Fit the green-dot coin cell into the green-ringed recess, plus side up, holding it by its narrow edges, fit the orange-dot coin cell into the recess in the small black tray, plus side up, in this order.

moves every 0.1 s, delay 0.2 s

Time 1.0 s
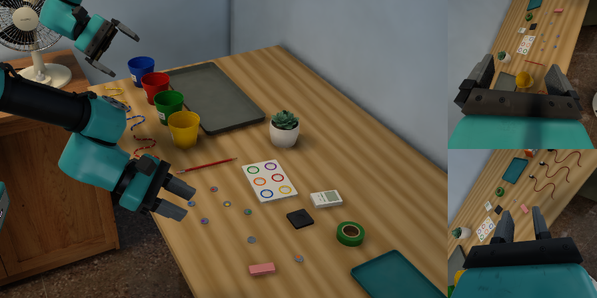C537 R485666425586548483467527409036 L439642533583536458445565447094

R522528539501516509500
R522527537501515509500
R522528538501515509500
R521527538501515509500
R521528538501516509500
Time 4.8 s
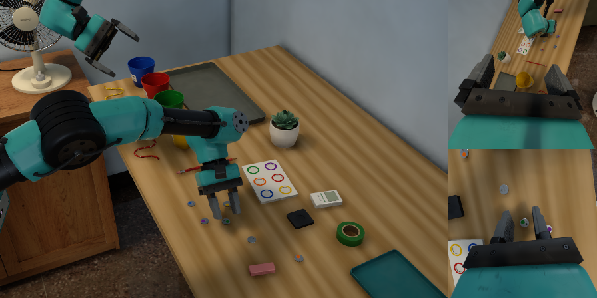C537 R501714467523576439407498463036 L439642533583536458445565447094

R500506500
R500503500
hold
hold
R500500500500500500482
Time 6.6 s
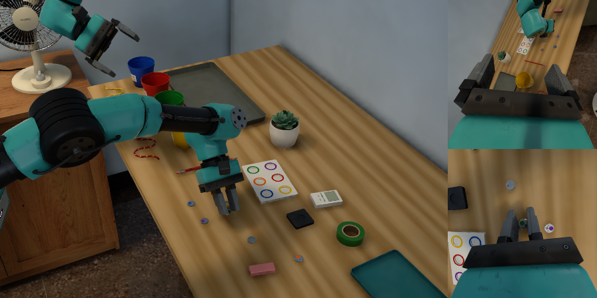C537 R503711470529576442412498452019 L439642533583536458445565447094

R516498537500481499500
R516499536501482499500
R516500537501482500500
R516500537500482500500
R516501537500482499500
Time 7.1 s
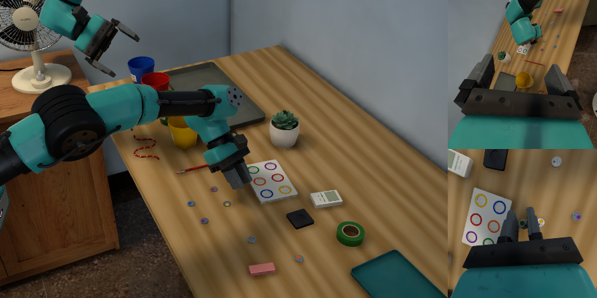C537 R511708490547577456433498426019 L439642533583536458445565447094

R516502538500482499500
R515504538501482500500
R514506535501483500500
R510510524500488499500
R505513513500494499500
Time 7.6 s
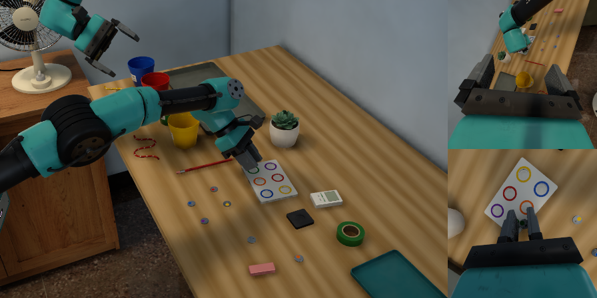C537 R518709511558577475462498408019 L439642533583536458445565447094

R503511505
R501507501
R500505500
R500503500
hold
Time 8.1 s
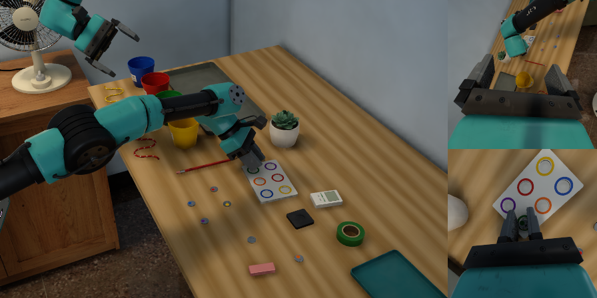C537 R520714516561577479470499405019 L439642533583536458445565447094

hold
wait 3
R500502500
R501504500
R501505500
R500503500
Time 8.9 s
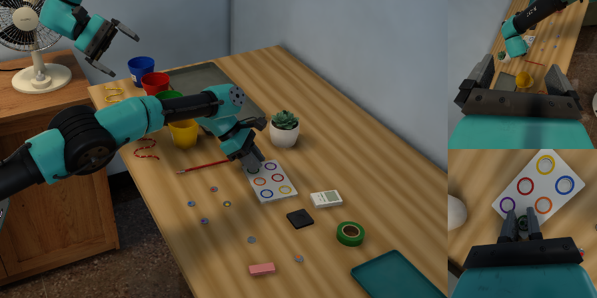C537 R520716516561577480470499405019 L439642533583536458445565447094

R500501500
R500501500
hold
hold
hold
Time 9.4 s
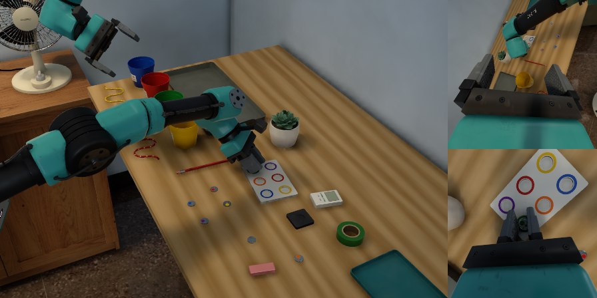C537 R521717516561577480469499405019 L439642533583536458445565447094

hold
hold
R500500500500500500508
hold
R500499500
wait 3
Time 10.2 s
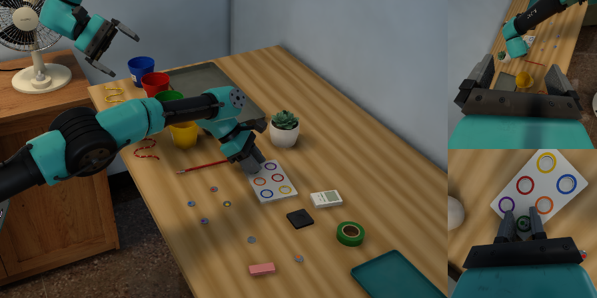C537 R521717516561577480469499405027 L439642533583536458445565447094

R500491499500501500509
R501482496500503500500
R505481482500508500500
R508486466500513500500
R511491455499515500500
R511495451499516500500
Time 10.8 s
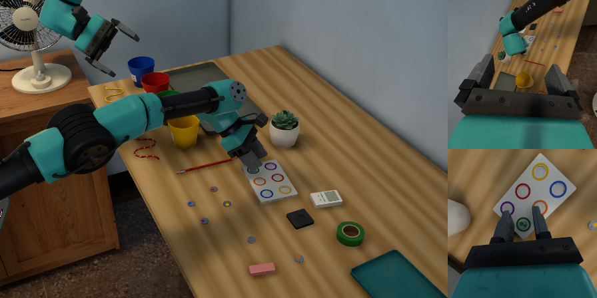C537 R522711513559577476464499407036 L439642533583536458445565447094

R512499448499517499500
R511500449499517499500
R511500448499517500500
R512499448499517500500
R512500450499517499500
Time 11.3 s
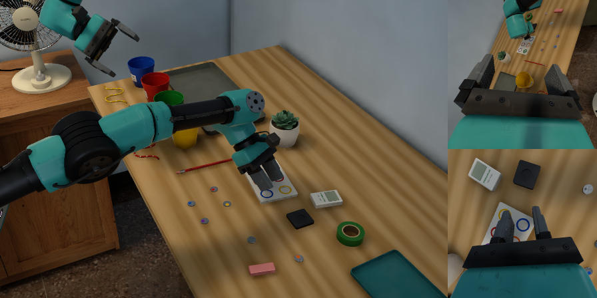C537 R529708486550576458437498422036 L439642533583536458445565447094

R511500449499517499500
R511500449499516500500
R510500451499516500500
R508502460499513500500
R507501470499510499500
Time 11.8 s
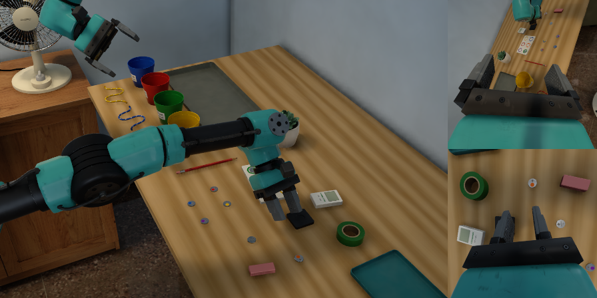C537 R536708458535575443416498446036 L439642533583536458445565447094

R506502476499508499500
R504502478499507500500
R503505481499504500500
R503507487500502500500
R502505494
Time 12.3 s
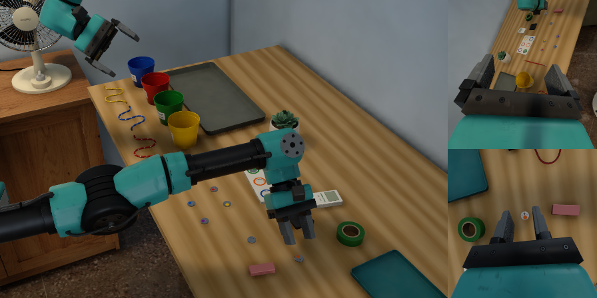C537 R540709443524574437408498462036 L439642533583536458445565447094

R501505499
R500503500
R500502500
hold
R500501500
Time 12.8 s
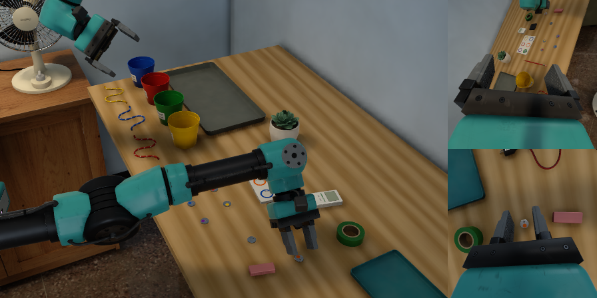C537 R541712438523574437406498465036 L439642533583536458445565447094

hold
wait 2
R500507501
R500514501
R500515501
R500509500
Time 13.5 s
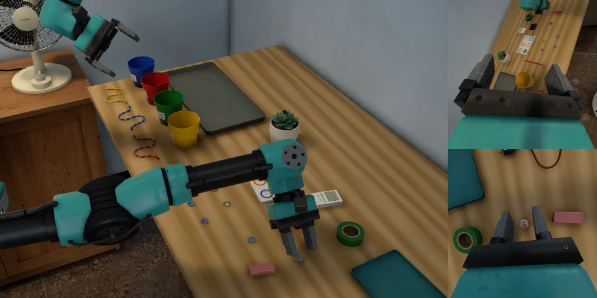C537 R541713438523574437406498465036 L439642533583536458445565447094

R501505500
R501503500
R500502500
hold
R500500500500500500481
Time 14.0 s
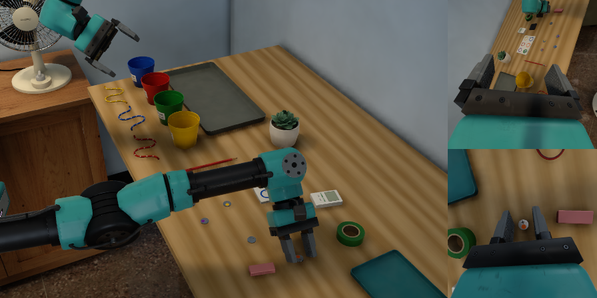C537 R541718438523574437406498465036 L439642533583536458445565447094

hold
hold
hold
hold
hold
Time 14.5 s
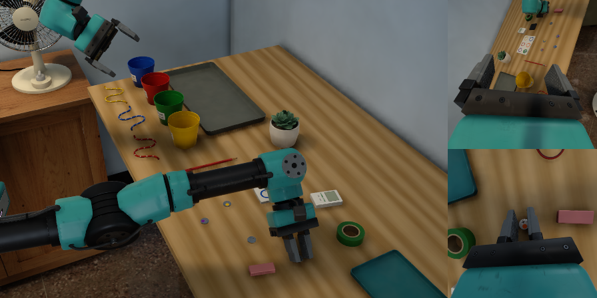C537 R541718438523574437406498465019 L439642533583536458445565447094

hold
R502490500500497500500
R503481502500493500500
R503478509500488500500
R503481516500483500500
R505488524500481500500
R506492526501481500500
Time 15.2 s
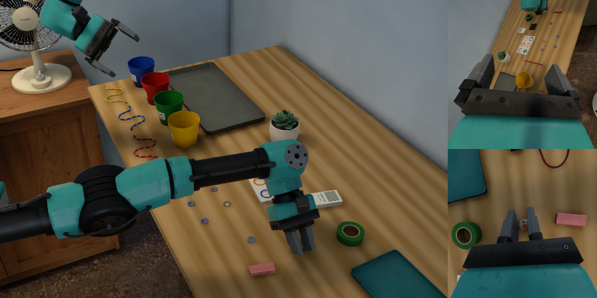C537 R542712440529574439410498456019 L439642533583536458445565447094

R506497529501481500500
R506498528500481500500
R506500530500481500500
R506500528501481500500
R506502528501481500500
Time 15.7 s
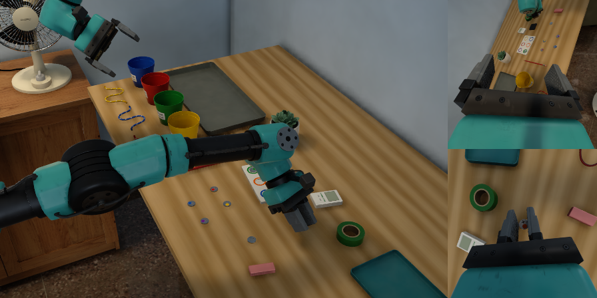C537 R544708453547574452429498429019 L439642533583536458445565447094

R506504527500482500500
R504509522500486500500
R502512515501491500500
R501511507
R501508502500499500500
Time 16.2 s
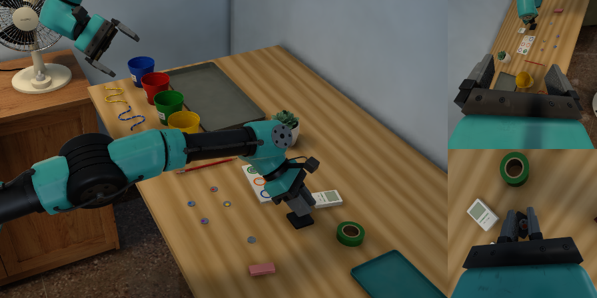C537 R547710469560575472460498409019 L439642533583536458445565447094

R501505500
R500503500
hold
hold
hold
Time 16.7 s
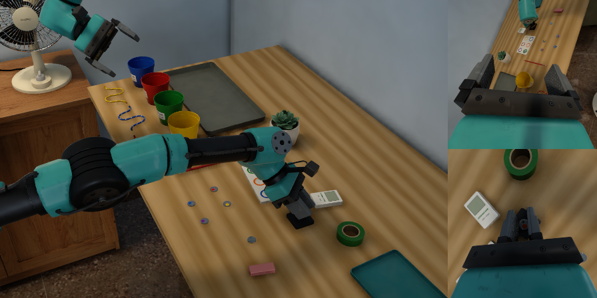C537 R547714471561575474463498407019 L439642533583536458445565447094

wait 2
R500503500
R500505500
R500506500
R500505500
hold
R500501500
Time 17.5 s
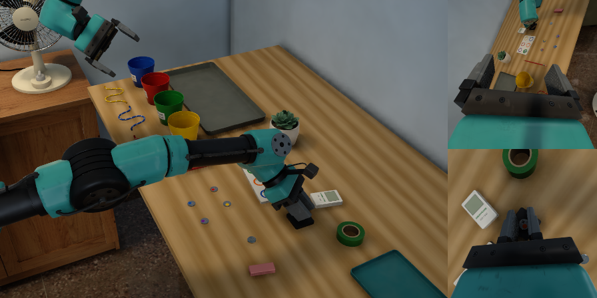C537 R547716471561575474463498407019 L439642533583536458445565447094

hold
hold
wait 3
R500500500500500500508
R500499500
hold
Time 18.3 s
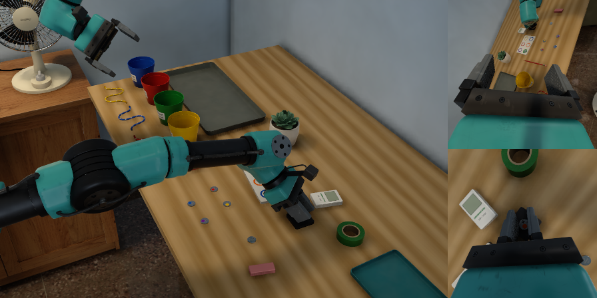C537 R547717471561575474463498407020 L439642533583536458445565447094

hold
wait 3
R500492500
R500482500
R497471499
R493466498500500500540
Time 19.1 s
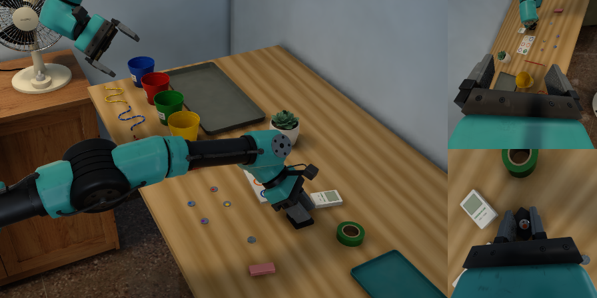C537 R547715471561575474463498407027 L439642533583536458445565447094

R485460496500500500540
R478462493500500500540
R474463492500500500540
R473466492500500500540
R477472494500500500539
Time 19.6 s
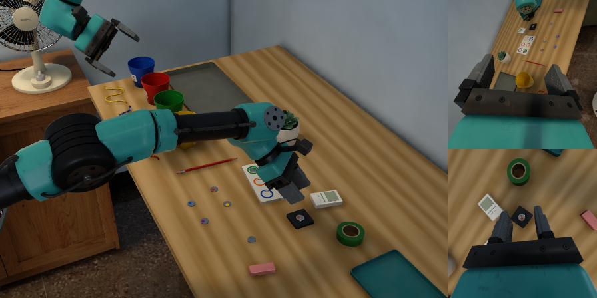C537 R541697469562574474463499407046 L439642533583536458445565447094

R484482495500500501500
R492491498
hold
hold
hold
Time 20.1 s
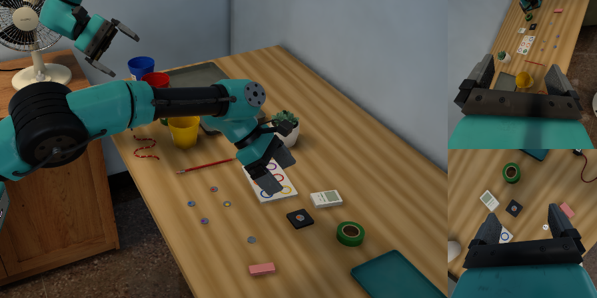C537 R531684465562574474463498407091 L439642533583536458445565447094

hold
hold
hold
hold
hold
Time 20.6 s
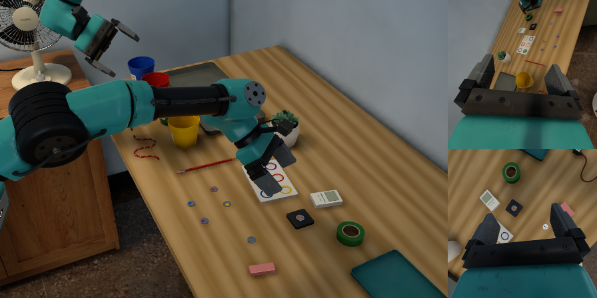C537 R531684466561575474463498407094 L439642533583536458445565447094

hold
hold
hold
